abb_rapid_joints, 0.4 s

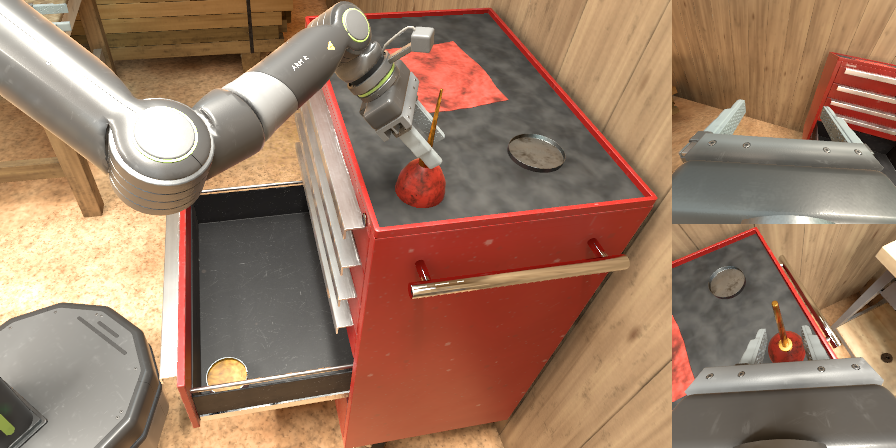R joints 5 63 89 21 -78 -109, 473 -698 684, 27 -65 -71, -92 -38 0, 50. L joints -3 24 80 -56 38 -100, 539 298 557, 84 -53 -7, -53 -85 7, 110. Torso joints 837. Camera -112 -901 1150, 58 36 -73, 56 -83 4
T_ROB_R: MoveAbsJ [5.5,63.4,89.3,21.3,-78.3,-109.2], vmax, fine, tool0;
T_ROB_R: g_MoveTo 49.6;
T_ROB_L: MoveAbsJ [-2.7,24.0,79.8,-56.3,37.5,-100.2], vmax, fine, tool0;
T_ROB_L: g_MoveTo 110.0;
Set_torso [837.0];

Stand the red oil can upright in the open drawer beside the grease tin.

T_ROB_R: MoveAbsJ [5.7,63.3,89.2,21.2,-78.9,-109.0], vmax, fine, tool0;
T_ROB_R: g_MoveTo 9.6;
